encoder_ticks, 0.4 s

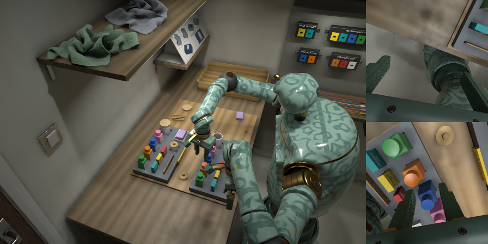R joints 115 4 -93 87 -112 109 -20, 468 46 151, -1 -1 -100, 92 -38 -1, 37. L joints 145 70 -101 139 164 -121 112, 318 266 230, 0 0 -100, 0 -100 0, 110. Torso joints 238. Base. Camera 328 828 1058, 20 -72 -67, -97 -24 -3
3352,2092,990,3035,774,3283,1821,37,3696,2839,904,3632,3909,666,3327,110,238,0,0,2048

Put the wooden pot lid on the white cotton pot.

3281,1957,926,2733,765,3220,1678,33,3696,2840,905,3632,3910,667,3326,110,238,0,0,2048
